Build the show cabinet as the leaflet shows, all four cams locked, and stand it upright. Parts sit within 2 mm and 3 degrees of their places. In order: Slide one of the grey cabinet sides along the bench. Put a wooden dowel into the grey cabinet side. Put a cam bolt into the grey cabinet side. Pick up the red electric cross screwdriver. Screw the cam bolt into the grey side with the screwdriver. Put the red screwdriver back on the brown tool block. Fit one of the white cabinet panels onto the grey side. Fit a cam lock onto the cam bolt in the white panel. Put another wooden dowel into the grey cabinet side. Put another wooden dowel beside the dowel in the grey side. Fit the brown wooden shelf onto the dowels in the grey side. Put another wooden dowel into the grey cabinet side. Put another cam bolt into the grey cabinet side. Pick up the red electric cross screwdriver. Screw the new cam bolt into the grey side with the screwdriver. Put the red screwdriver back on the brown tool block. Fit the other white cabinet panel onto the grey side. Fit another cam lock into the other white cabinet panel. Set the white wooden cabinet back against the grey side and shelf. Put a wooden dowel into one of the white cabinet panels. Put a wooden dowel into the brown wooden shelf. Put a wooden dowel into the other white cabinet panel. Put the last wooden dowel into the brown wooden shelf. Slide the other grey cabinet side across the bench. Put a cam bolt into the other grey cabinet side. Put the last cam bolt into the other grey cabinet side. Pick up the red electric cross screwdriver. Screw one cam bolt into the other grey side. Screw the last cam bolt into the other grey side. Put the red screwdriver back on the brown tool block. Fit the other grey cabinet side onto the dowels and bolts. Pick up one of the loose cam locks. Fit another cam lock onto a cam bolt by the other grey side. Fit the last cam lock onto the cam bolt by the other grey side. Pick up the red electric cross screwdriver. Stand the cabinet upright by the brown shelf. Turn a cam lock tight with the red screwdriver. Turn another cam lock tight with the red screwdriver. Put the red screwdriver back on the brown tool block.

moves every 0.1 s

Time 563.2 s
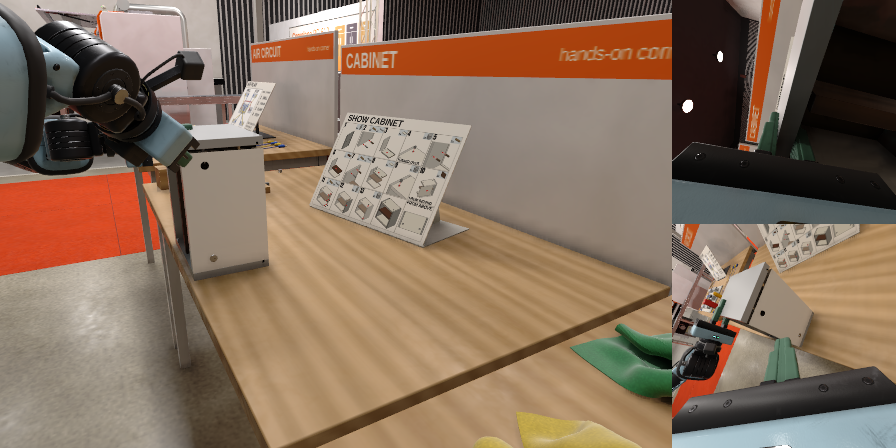C519 R446531405508554584580547462000e403503288 L426533475589500546500600499016e320544501

R510490554493497498500e533496551
R508489554492498496500e528491551
R507490554491499494500e524487554
R506490554491500492500e520484556
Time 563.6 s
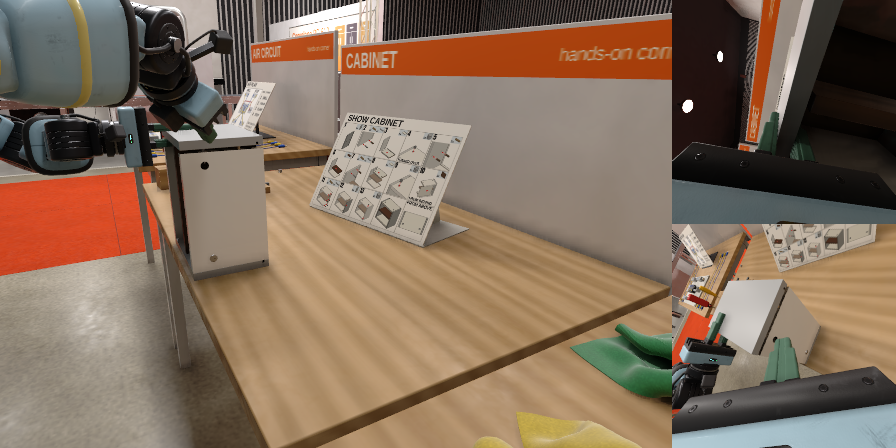C519 R449526428509563577584537460000e416500311 L426533475589500546500600499016e320544501

R506491554490502491500e516482559
R506491554490503489500e511480560
R506490554491504487500e505479560
R507491552491506487500e500480562
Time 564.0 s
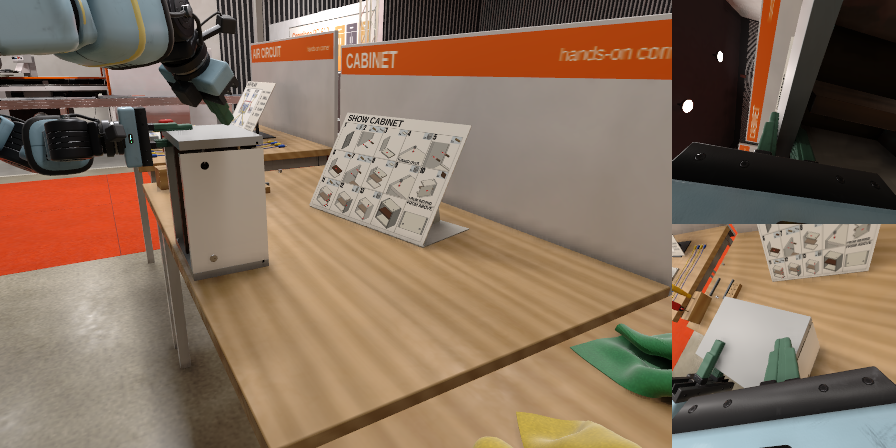C519 R451523449521570568586519454000e420491337 L426533475589500546500600499016e320544501

R507491548492507487500e495481559
R505495536494505489500
R503495523496503493500
R503499509498502497500
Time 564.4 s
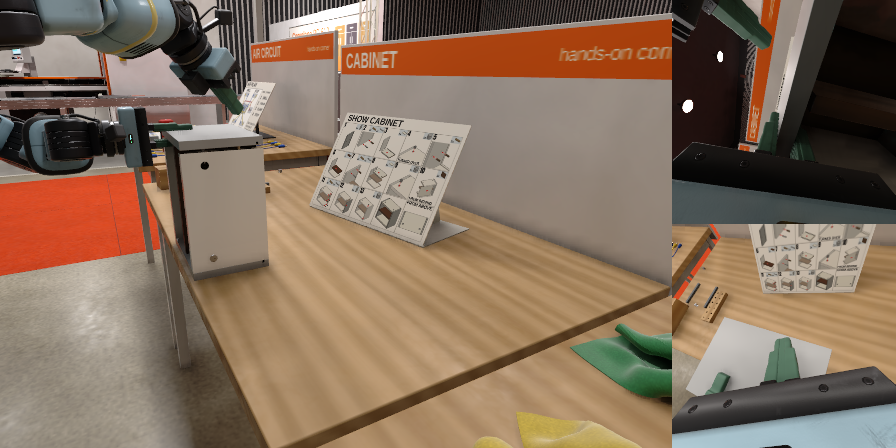C519 R453519466537571559584501446000e417486357 L426533475589500546500600499016e320544501

hold
hold
hold
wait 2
R500501501
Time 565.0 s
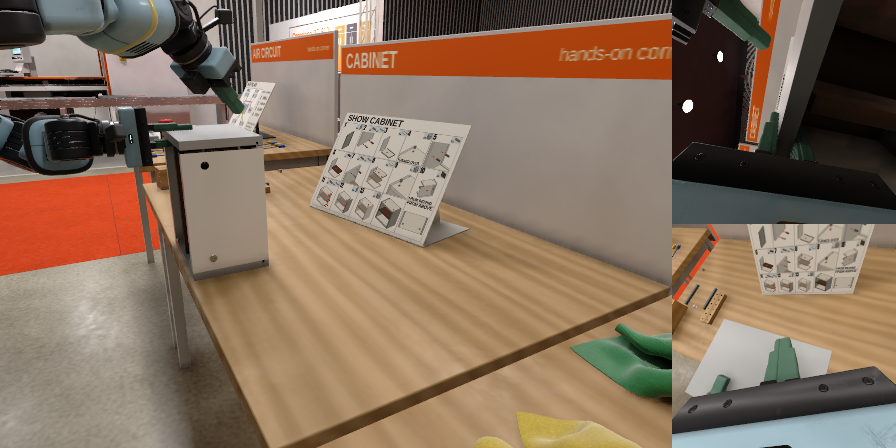C519 R453519466538571559584501446000e417485357 L426533475589500546500600499016e320544501

hold
R500501501
hold
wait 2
R501515500
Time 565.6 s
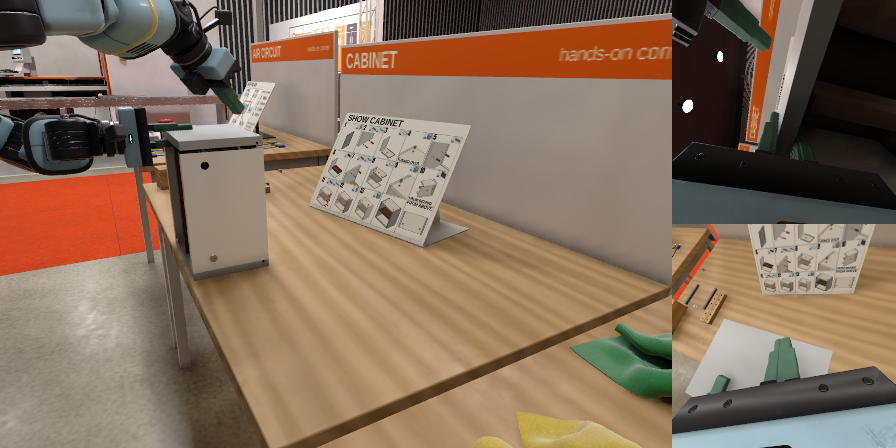C519 R453520466538571559584500446000e417485358 L426533475589500546500600499016e320544501

R501529500
R501529500
R500517500 L500504500
R500513500 L500507500
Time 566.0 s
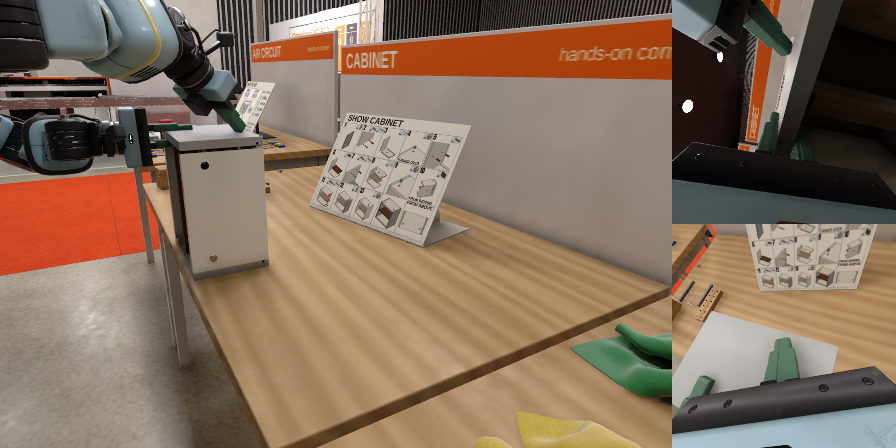C519 R453528466538570560584500446000e418490357 L426533475589500546500600499016e320544501

R500519500e500505500 L500511500
R500524500 L500514500
R500527500 L500517500
R501527500 L500520500
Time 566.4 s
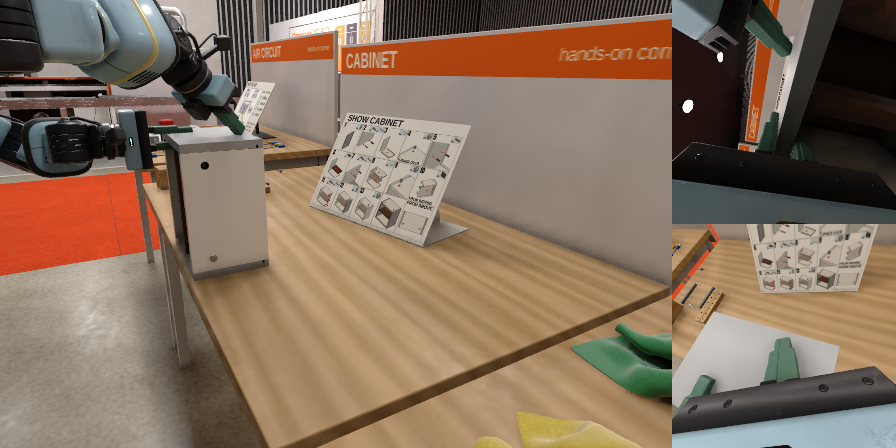C519 R453529466539568562584500446000e418491357 L426534475589500546500600499016e320544501

L500522500
L500522500
hold
hold
R502510500 L500511500
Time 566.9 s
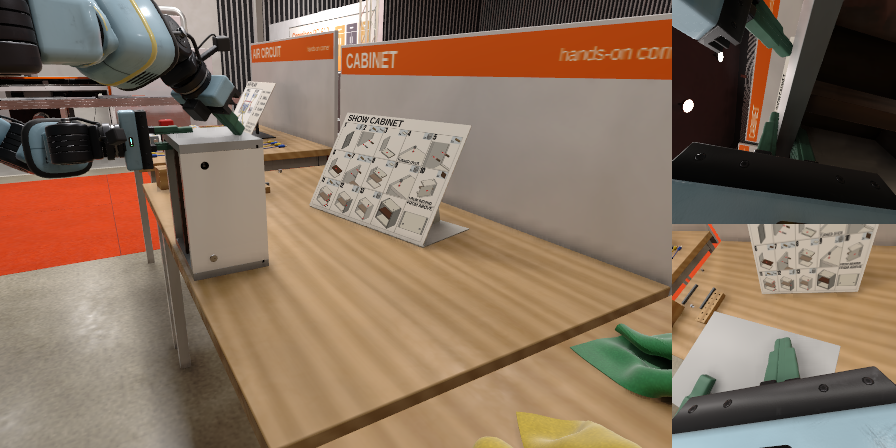C519 R452529466539567562584501446000e418492356 L426534475589500546501600499016e320545501

R502494500 L500502500
R503478501 L500499500
R501465501
R499474499e498483502
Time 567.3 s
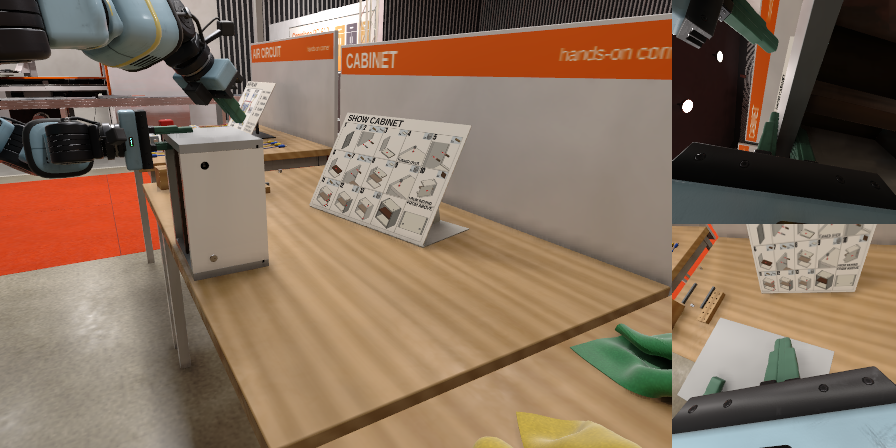C519 R453522466538571560584501446000e417487357 L426534475589500546500600499016e320545501

Le501496502
R500500500
hold
L500500500500500500524
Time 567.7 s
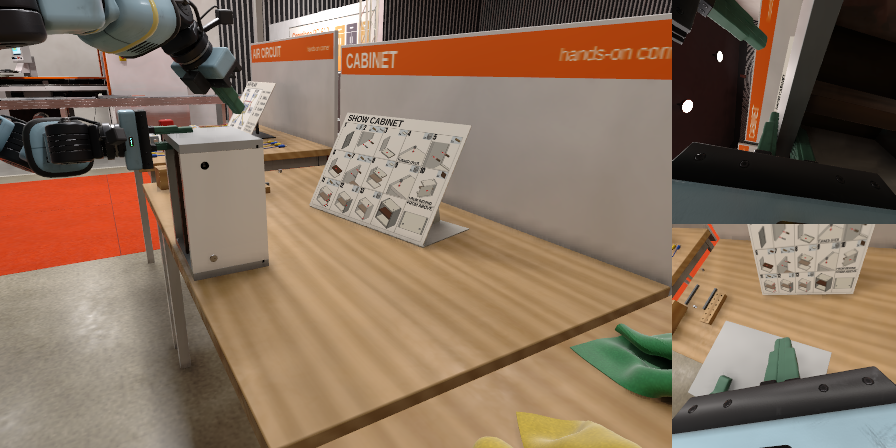C519 R453519466538571559584501446000e417485358 L426534475589500546500600499016e320544501

hold
R500502500
hold
L498502499
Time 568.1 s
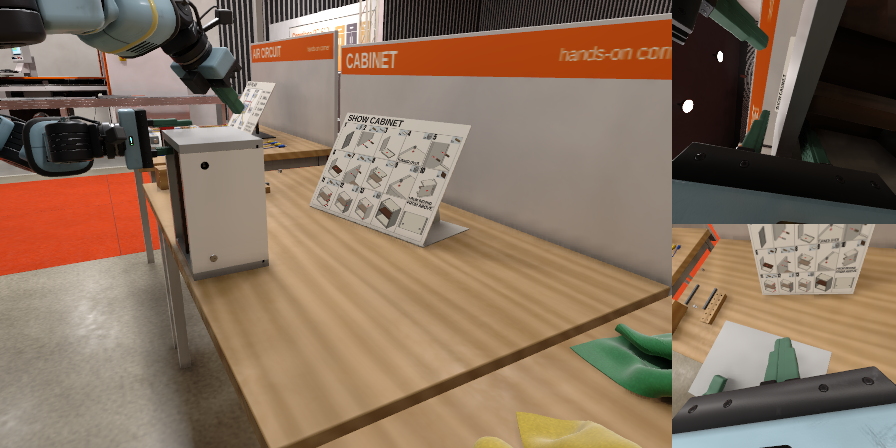C519 R453519466538571559584501446000e417485358 L426534475589500546500600499040e320544502

L492501496
L483501492
L473501486
L466501483
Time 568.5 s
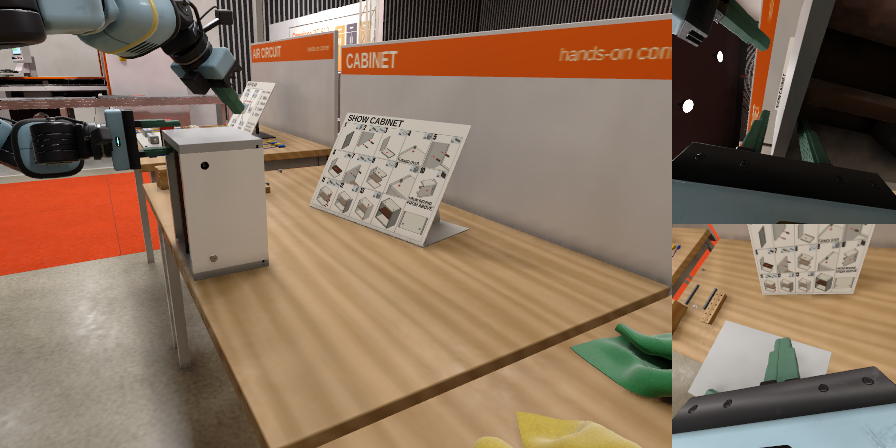C519 R453519466538571559584501446000e417485358 L419534472589500546500600499040e317546502

L470501485e490507501
L478501490
L489500495
hold
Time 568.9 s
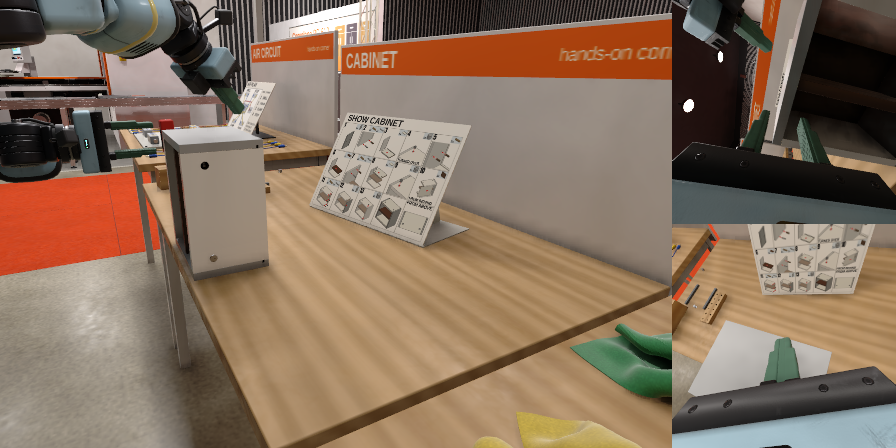C519 R453519466538571559584501446000e417485358 L409534467589500546500600499040e314549502

hold
hold
hold
L493504502497499501500
L485510506492496503500
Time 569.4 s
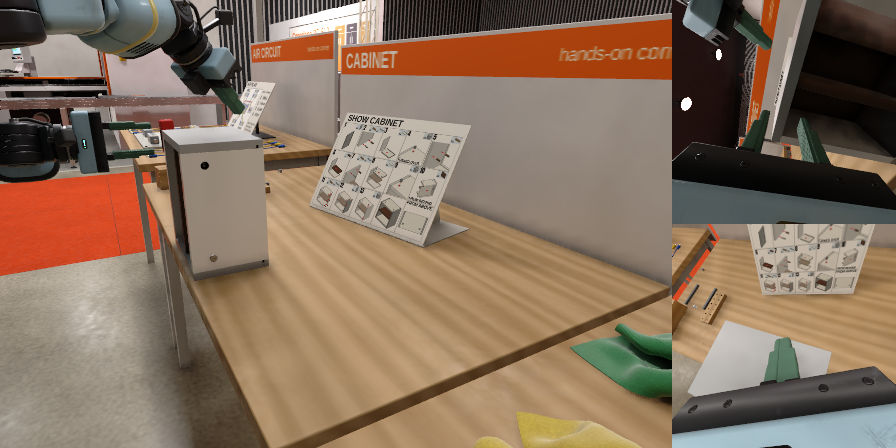C519 R453520466538571559584501446000e417485358 L407535467588503547499600496040e313549502

L476517514486492505500
L472523523480489506500
L476526534475485507500e481509502
L484525542473483507500
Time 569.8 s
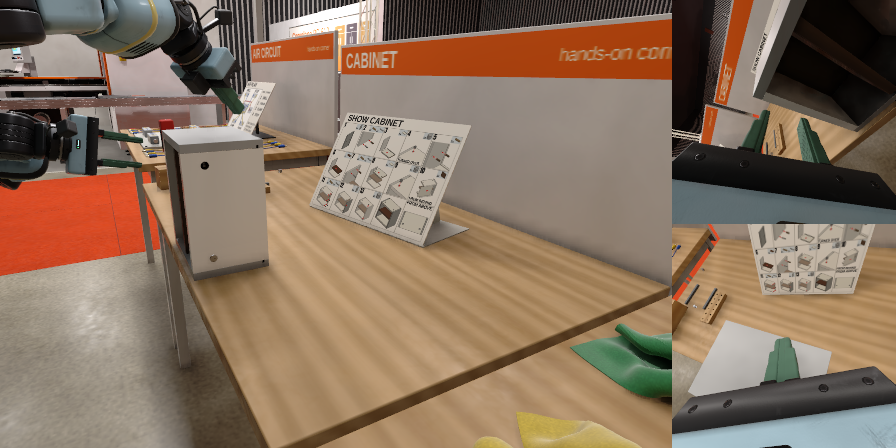C519 R453519466538571559584501446000e417485358 L397543476579523556494595469040e306554501

L489522545473481505500
L490521544473480504500
L489517540473479502500
L487514536474479501500
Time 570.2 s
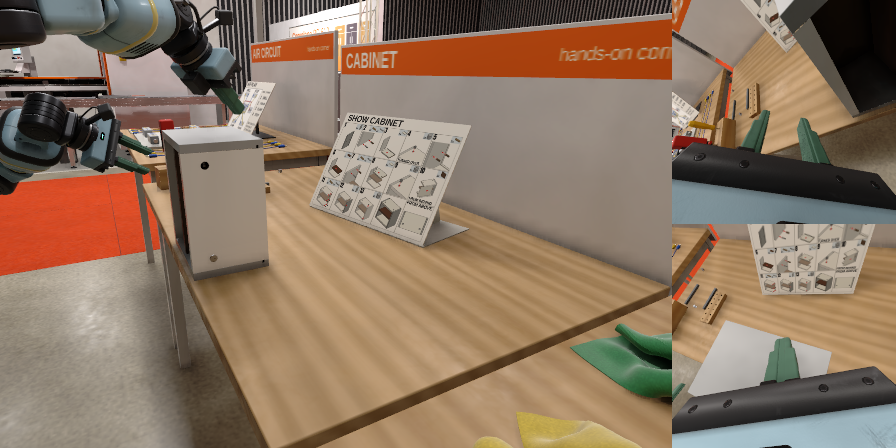C519 R453520466538571559584501446000e417485358 L392552495560552561504575433040e302556500

L485511532474478500500
L485508529474477500500
L485504525475477499500e508502494
L486502522476477499500
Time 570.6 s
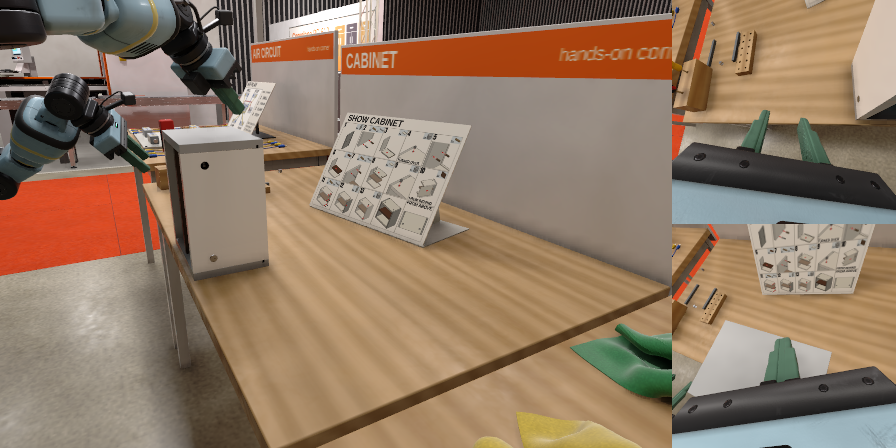C519 R453520466538571559584501446000e417485358 L385555509539576552534541415040e303558497

L491500519479479499500
L497498516481481499500e509484514
L503496517482482498500e506472529
L512493523481480498500e514470524
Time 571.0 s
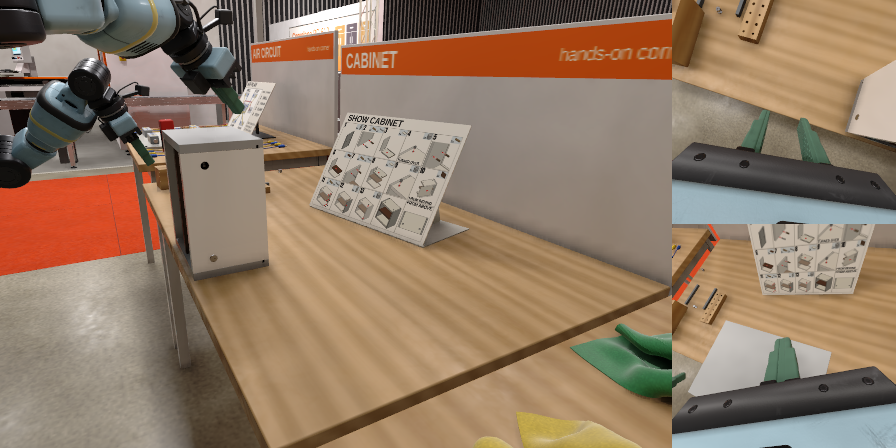C519 R453519466538571559584501446000e417485358 L384554517527589537559515421040e307552502

L520493524481481498500e523477510
L519493518486487499500
L513497510492493499500
L506498505497497499500
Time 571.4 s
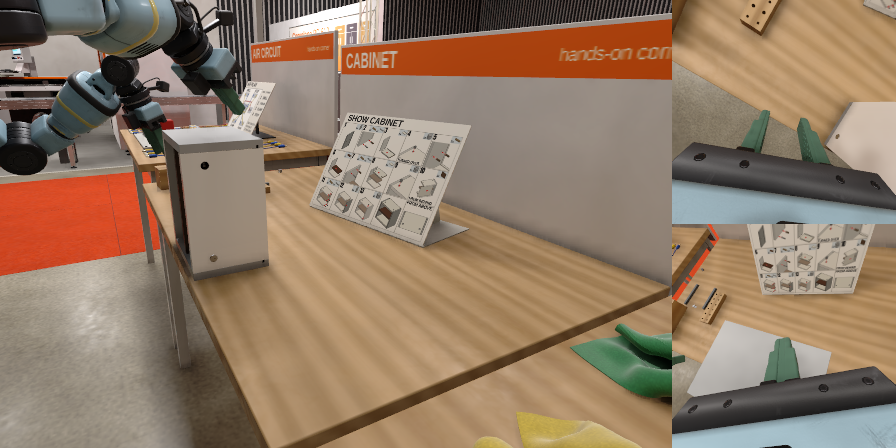C519 R453520466538571559584501446000e417485358 L391552523523594525573500431040e316545504

hold
hold
hold
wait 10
B500501500
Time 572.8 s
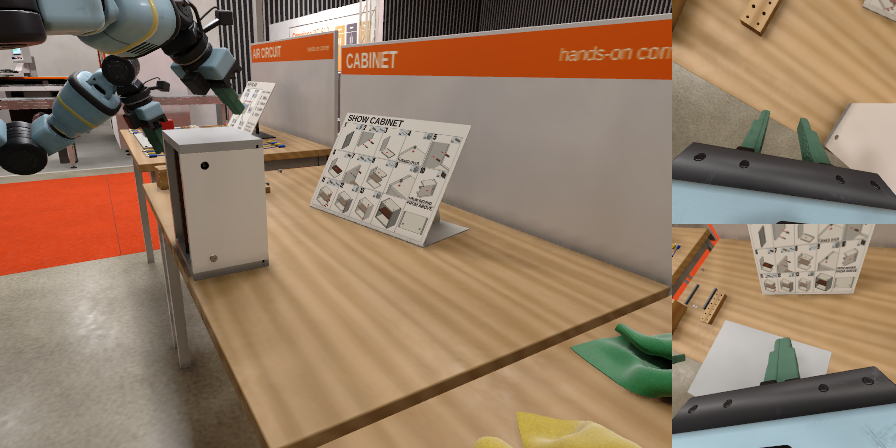C519 R453520466538571559584501446000e417485358 L391552524523594525573500431040e316545504

B500503500
B500506500
B500510500
B500513500
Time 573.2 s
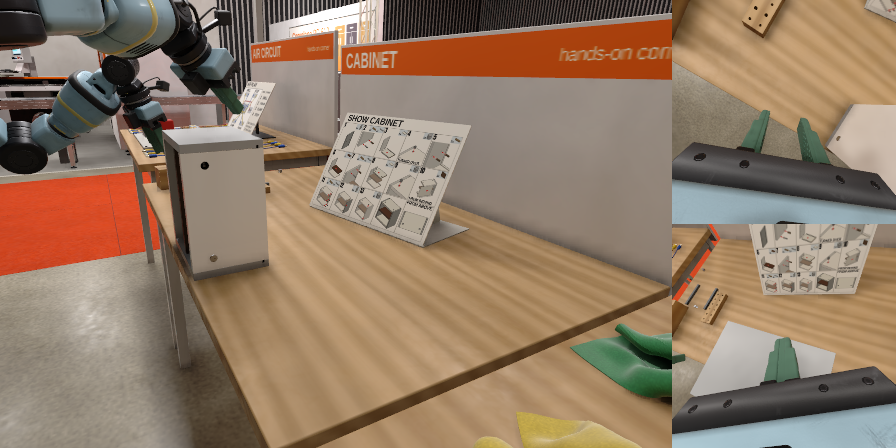C519 R452520468538571559584501446000e416485360 L390552526523594525573500431040e315545506

B500516500
B500519500
B500522500
B500524500
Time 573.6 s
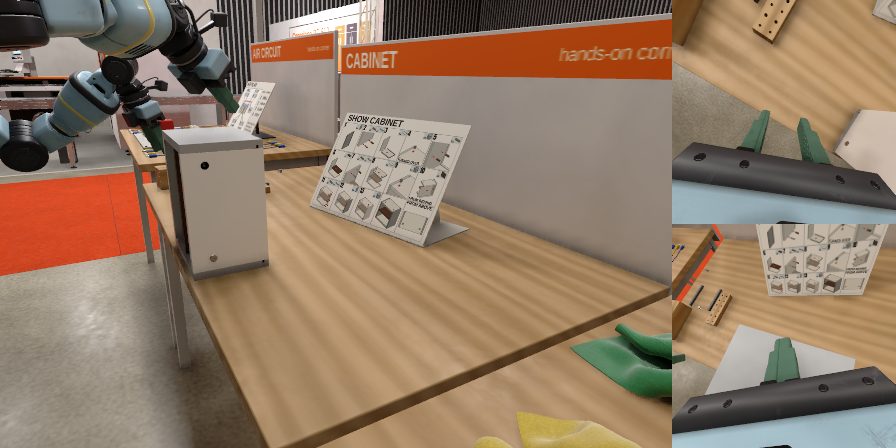C519 R448520475538571559584501446000e412485367 L387552533523594525573500431040e311545513

B500527500
B500529500
B500531500
B500533500
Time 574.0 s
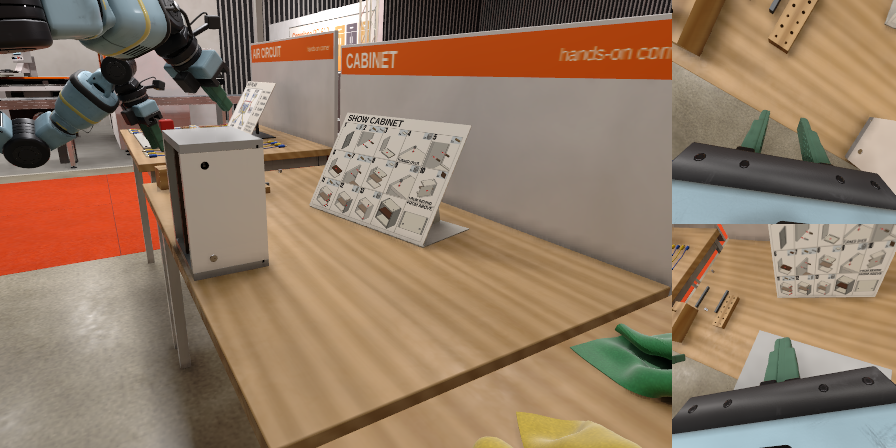C519 R442520486538571559584501446000e407485378 L381552544523594525573500431040e305545524

B500535500
B500537501
B500538501
B500539500
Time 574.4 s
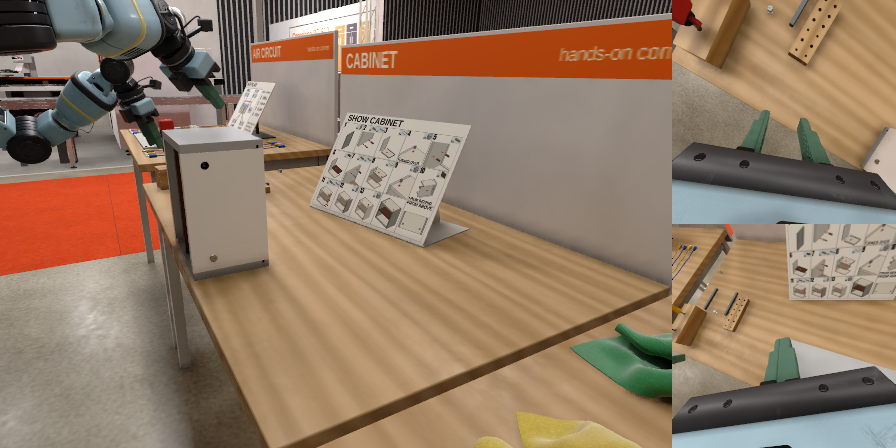C519 R435520500538571559584501446000e399485392 L373552558523594525573500432040e298545538

B500539500
B500539500
B500540500
B500540500
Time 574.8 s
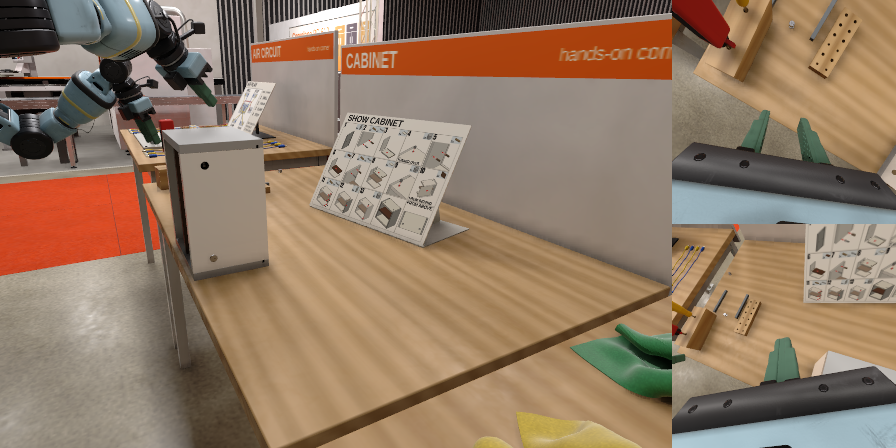C519 R427520515538571559584501446000e391485407 L365552573523594525573500431040e290545553

B500539500
B500538500
L500500500 B500537500
B500536500
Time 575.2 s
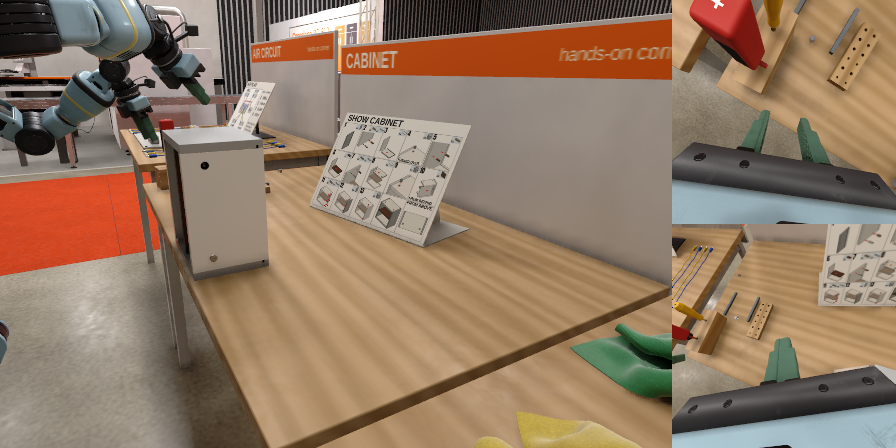C519 R419520530538571559584501446000e383485421 L357552587523594525573500431040e282545568

B500535500
B499533500
B499531500
B500528500
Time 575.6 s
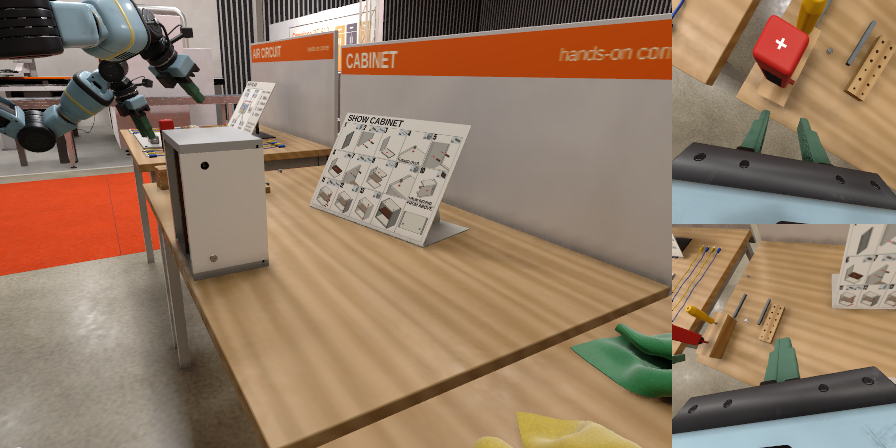C519 R412520543538571559584500446000e376485434 L350552600523594525573500431040e275545581

B500526501
B500524501
B500521500
B500518500
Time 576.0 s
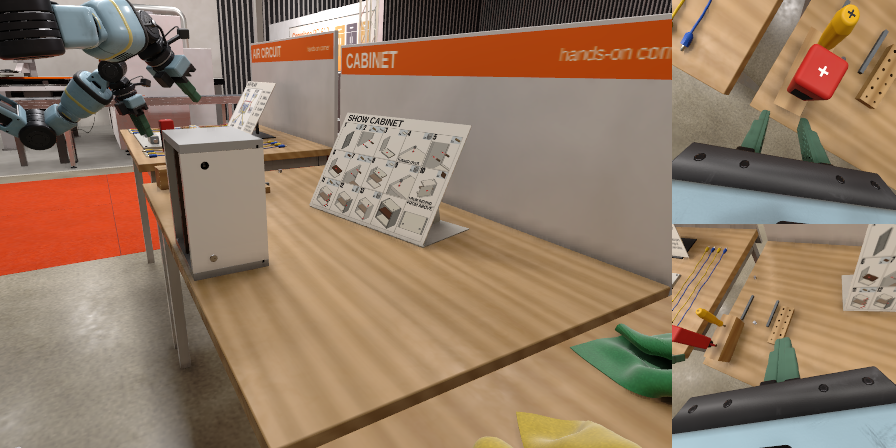C519 R408520551538571559584500446000e372485443 L346552609523594525573500432040e270545590

B500515500
B500512500
B500508500
B500505500
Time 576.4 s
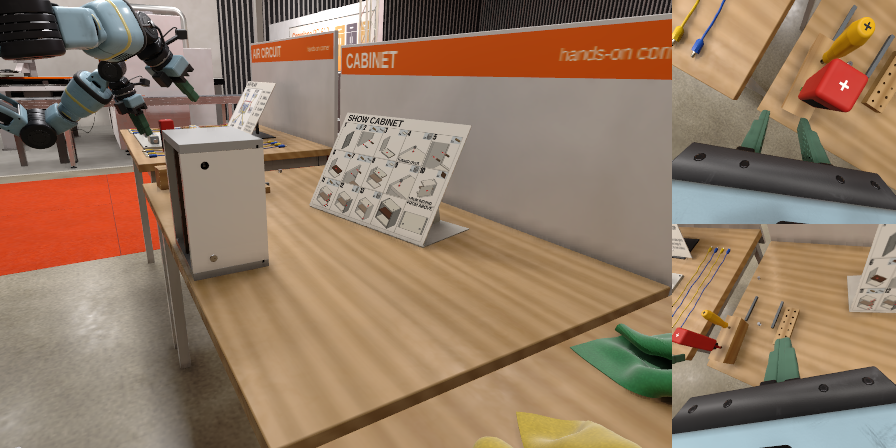C519 R405520557538571559584500446000e369485448 L343552615523594525573500432040e267545595

hold
hold
hold
L496495497e495495508
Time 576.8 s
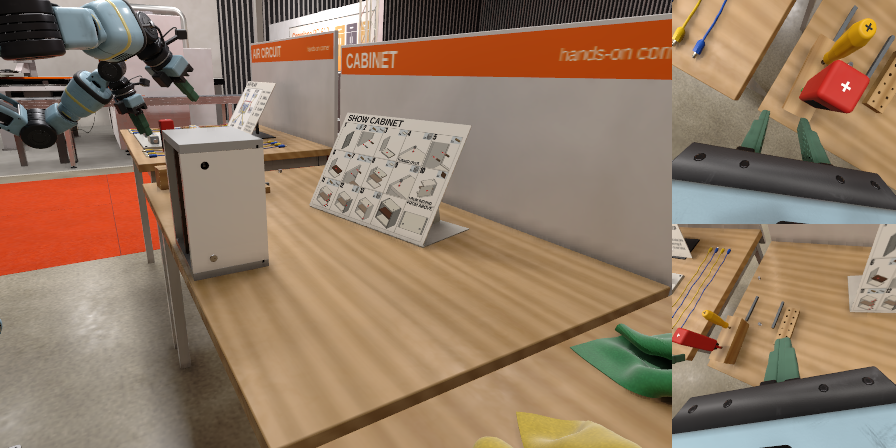C519 R404520557538571559584501446000e369485449 L343552615523594525573500432040e267545595

L491487494e489485520
L487475492500501501500e485468533
L487465491e486455537
L497458498499501501500e499451528
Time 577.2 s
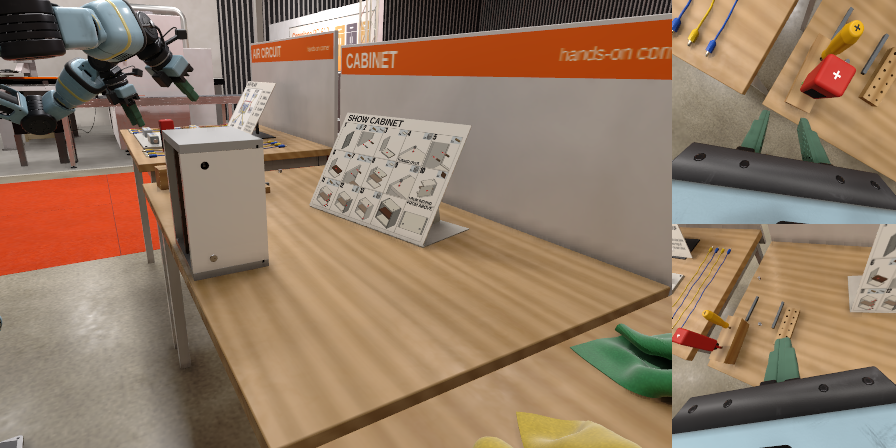C519 R404520557538571559584501446000e369485449 L338543611523594526572501431040e262533607

L511456506e512453515
L526458513e520451508
L534462518e521448504
L536467520500500499500e522450499
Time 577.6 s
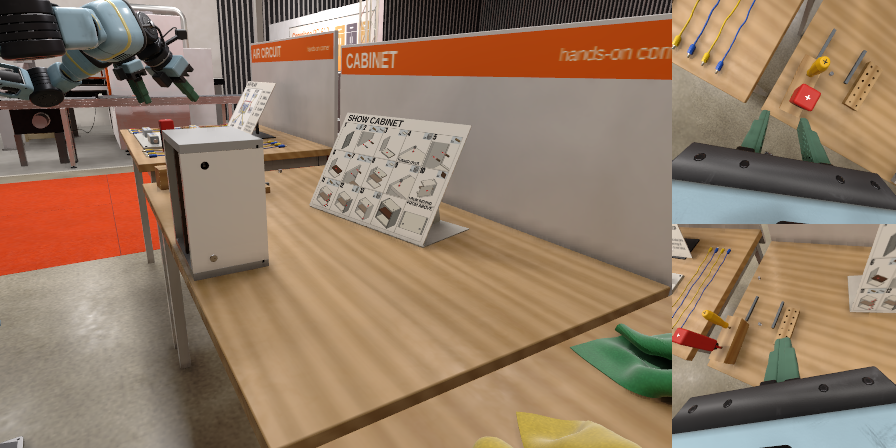C519 R404520557538571559584501446000e369485449 L345527615522594525572501431040e269512611

L535469520500499498500e524460492
L527477515
L517486509
L508493505
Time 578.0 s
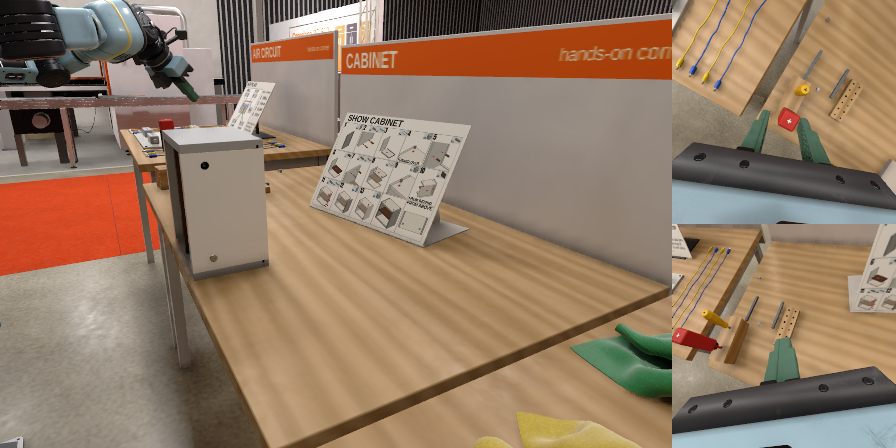C519 R405520557538571559584501446000e369485449 L359515623523594524573500431040e277499608

L503498502501500499500
hold
hold
hold
hold
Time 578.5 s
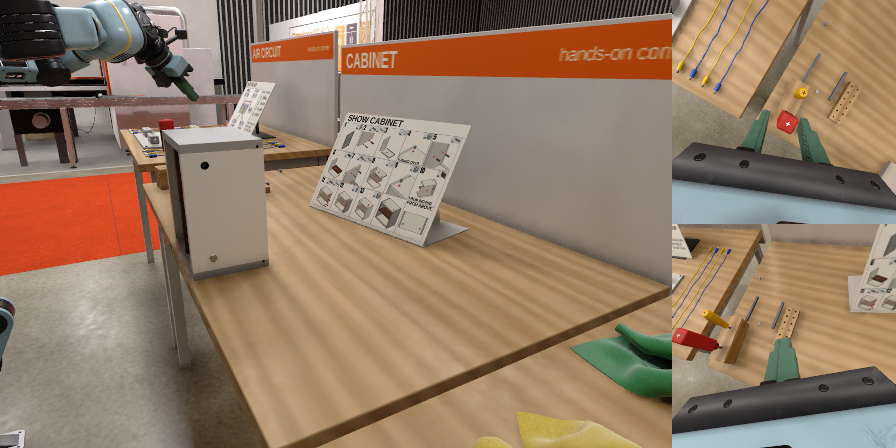C519 R404520557538571559584501446000e369485449 L359515624524594525573500431040e278498608

B502500500
B509500500
B519500500
B529500500
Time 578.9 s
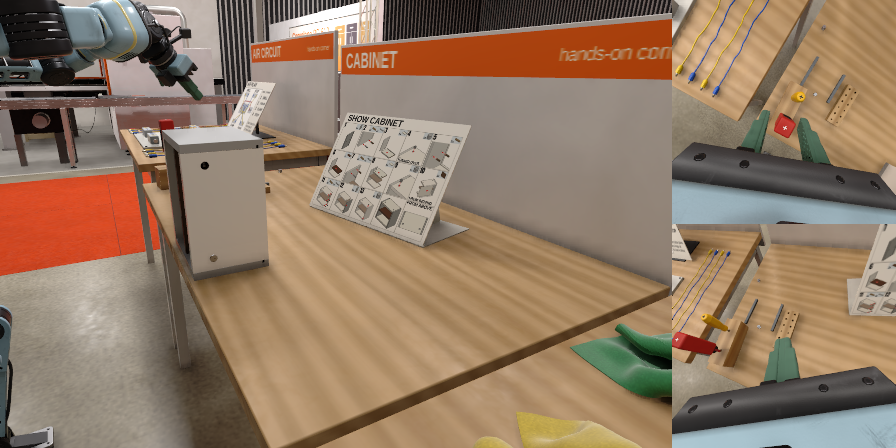C519 R408519559538571560584500446000e372485450 L363514626524594525573500431040e281499609

B538500500
B547500500
B554500500
B560500500
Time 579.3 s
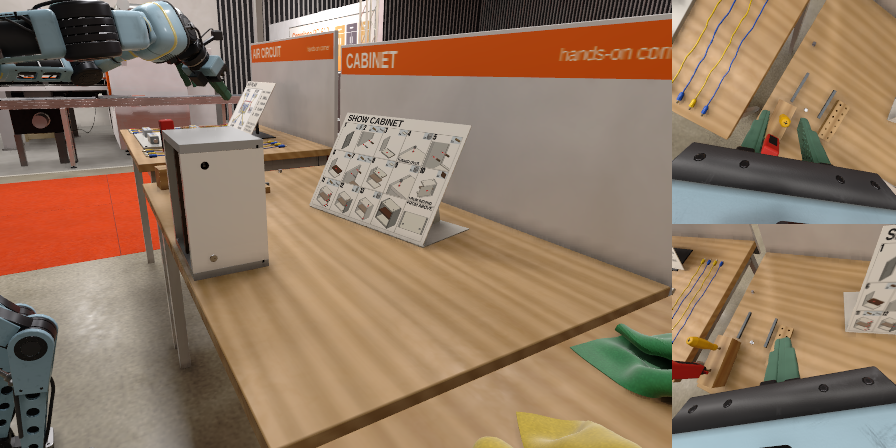C519 R427519569538571559584500446000e389485459 L382514636524594525573500431040e298499618

B564499499
B567499499
B569500500
B569500500
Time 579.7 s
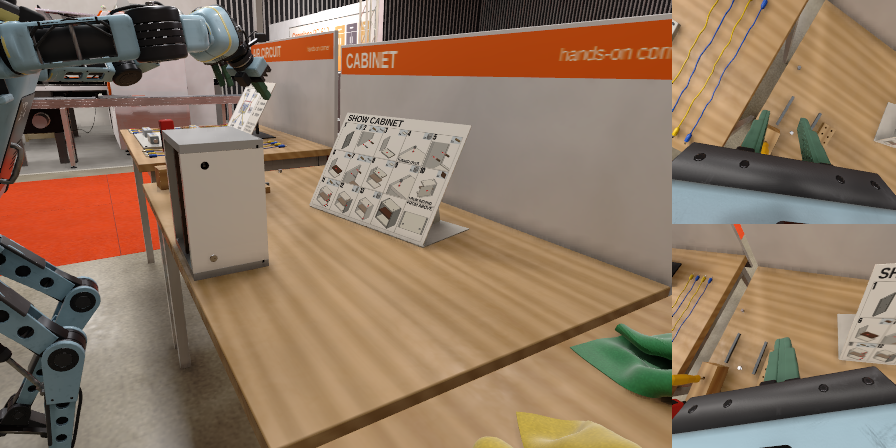C519 R454520582538571559584501446000e415485473 L409514649524594525573500431040e324499632

B568500500
B565499500
B560499500
B555500500
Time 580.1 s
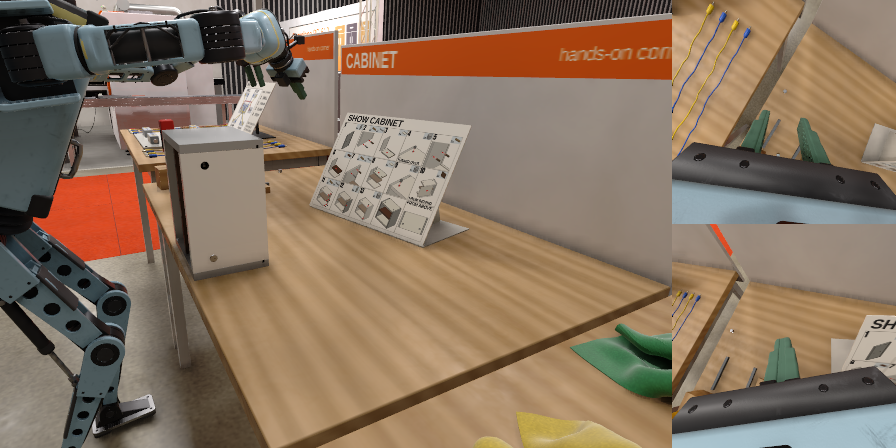C519 R476520594538571559584501446000e440485486 L431515661524594525573500431040e349499645

B548500500
B540500500
B532500500
B523500500
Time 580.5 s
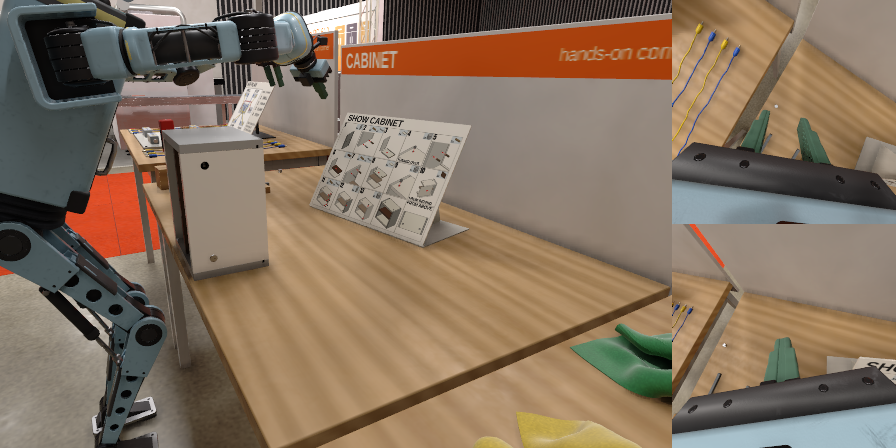C519 R493520603538571559584501446000e456485494 L448515670523594525573500431040e365499653

B512500500
hold
hold
hold
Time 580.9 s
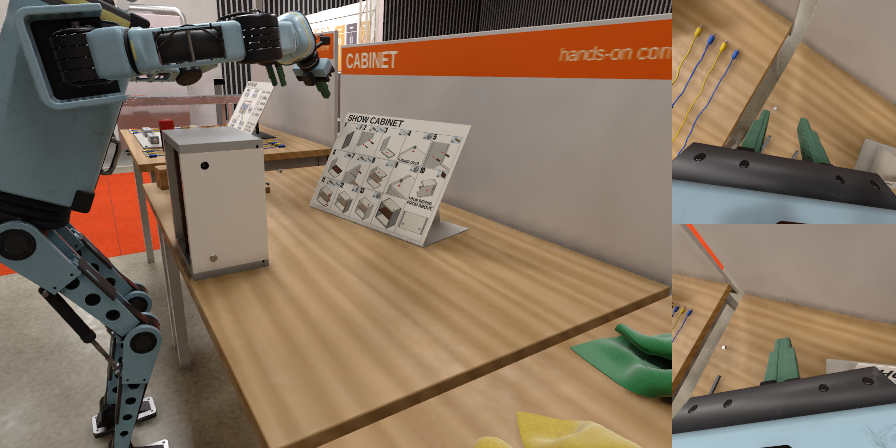C519 R493519604538571559584501446000e458485496 L448514670524594525573500431040e367499655

hold
hold
hold
hold
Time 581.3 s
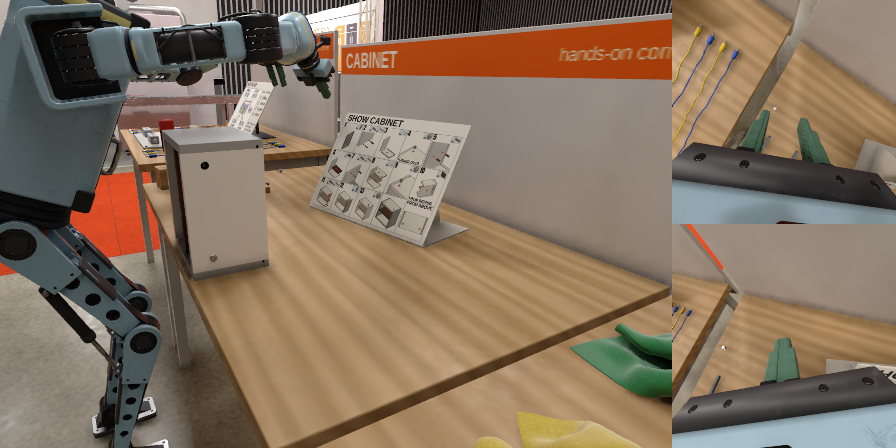C519 R494520604538571559584501446000e458485495 L449515671524594525573500431040e367499655

R503497493500501500500 L499508500500500500486
R509493486501502500500 L500519500
R517487474502504499500 L500536500
R522482463503505498500 L500548500
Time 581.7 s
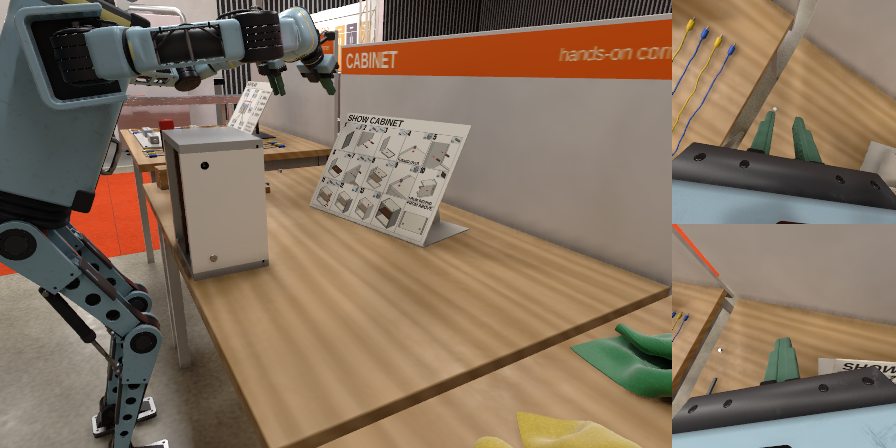C519 R499516596541570559582501442000e459485490 L449526671524594525573500431026e366504655

R523479455503506498500e503492460 L499557501
R523478452503506498500e501492459 L499558500
R521478451503506498500e499494459 L499559500
R519477450503506498500e497495460 L500559501
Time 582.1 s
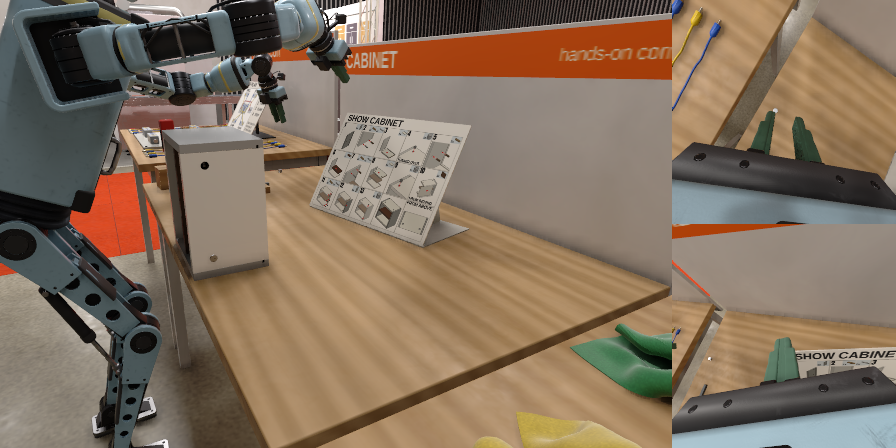C519 R508507578548566559577501436000e460482472 L448548671524594525573500431026e361516656

R517478449503507498500e494495458 L500560501
R515478448503507497500 L499559500
R511480448502507497500 L499558500
R509478447502507497500 L500553501e497518493
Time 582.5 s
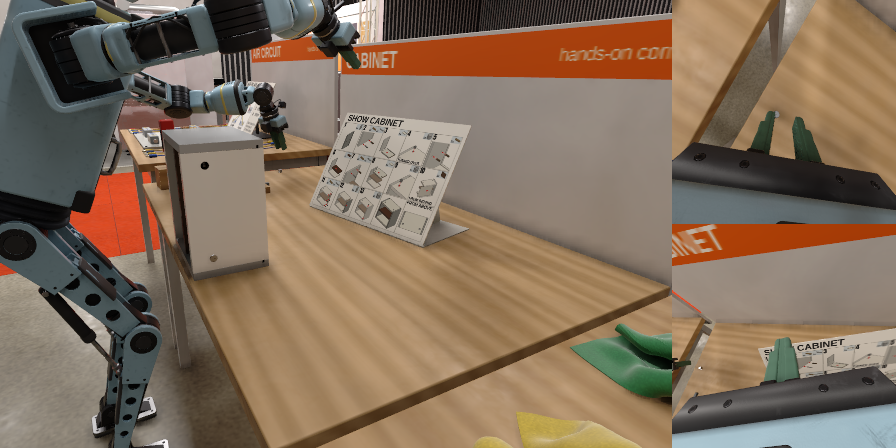C519 R515497553557561555569501428000e457481454 L448576671523594525573500431026e358528653

R507480446503507497500 L500541500
R505481446503507497500 L499525499
R501481446502507497500e480500461 L500511499
R498481446502507496500e478501461 L500503500
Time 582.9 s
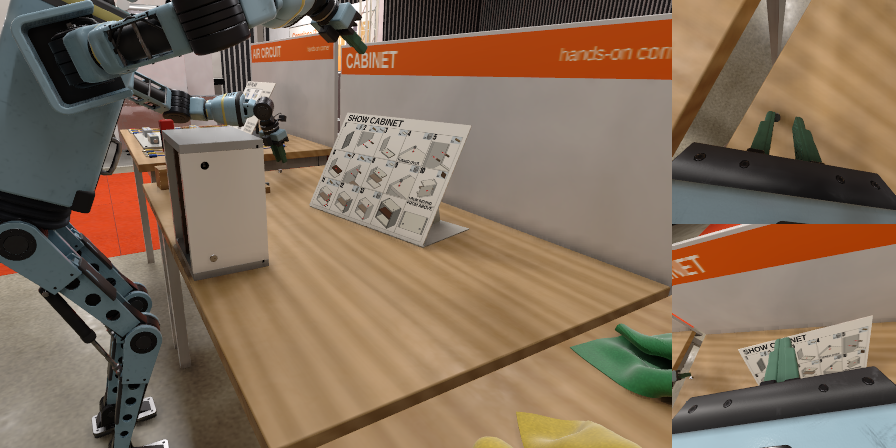C519 R517488529565555551561501421000e450481437 L448586671524594525573500431026e358532651

R496483447502507496500e477505463
R495485451502507497500e478506468
R496489463502505498500 L500500501
R497493477501503498500
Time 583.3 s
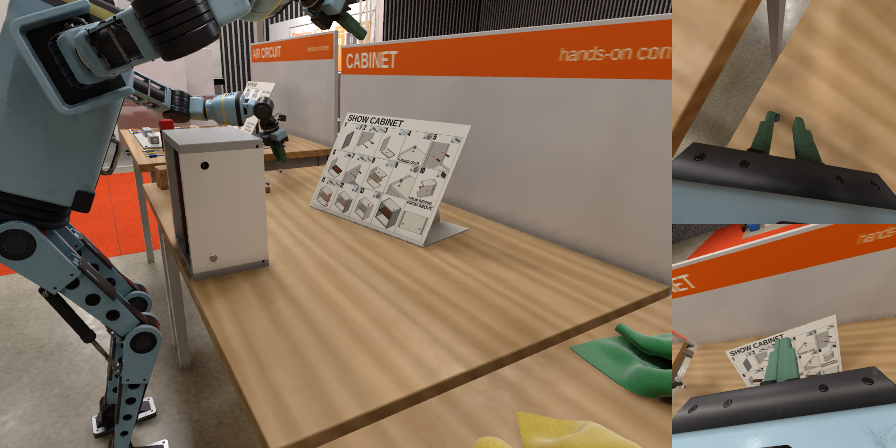C519 R515482510572551547554501416000e441483423 L448586671524594525573500431026e358531651

R499498490
hold
hold
R500500500
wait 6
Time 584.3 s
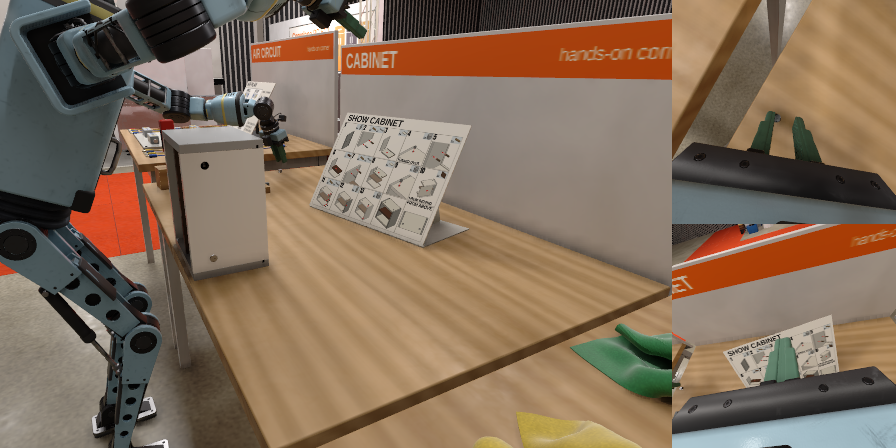C519 R515482509573550547554501416000e440484421 L448586671524594525573500431026e358532651

R500499500 L498508503500499500500
L496516507
R500500500 L496520506
L498518503
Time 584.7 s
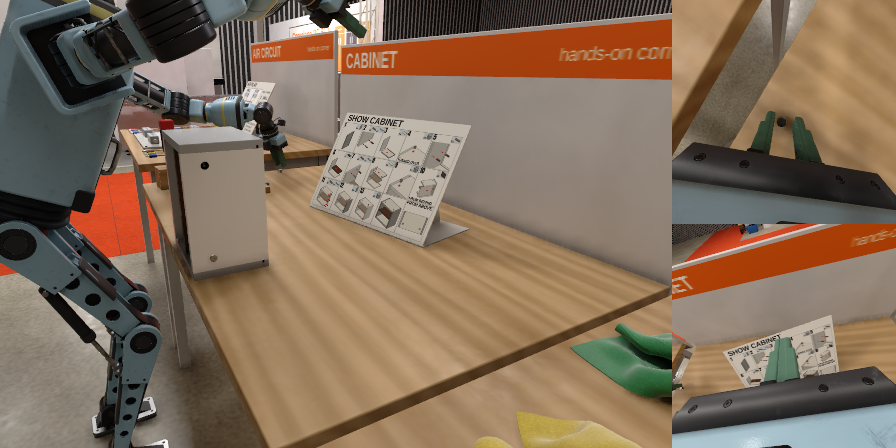C519 R515482509573550547554501416000e440484421 L447590673523594525573500432026e357533650

L500511500
hold
hold
hold
L499502500
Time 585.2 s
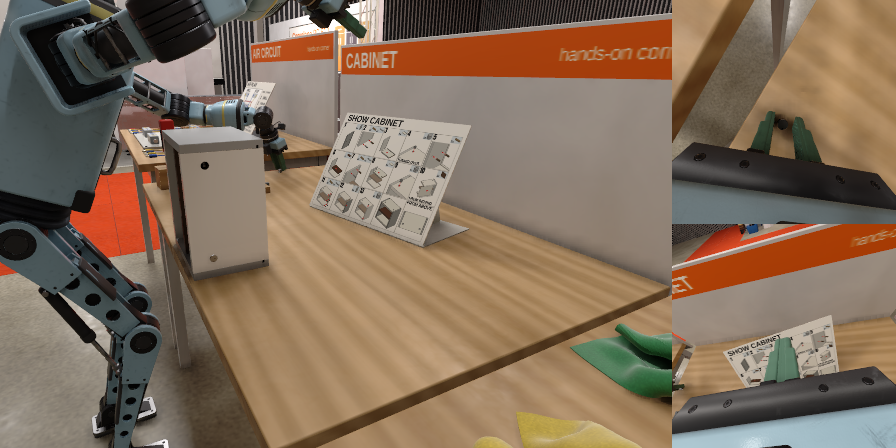C519 R515482509573550547554501416000e440484421 L447594673523594525573500432026e357534650

L499503500
L500502500499500501500
hold
hold
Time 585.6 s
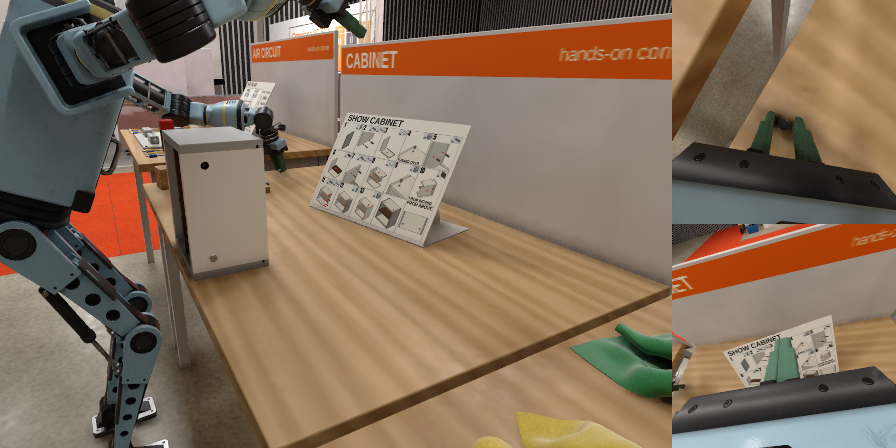C519 R515482509573550547554501416000e440484421 L447595673523594525573500432026e358534649

hold
L500500500500500500474
hold
hold
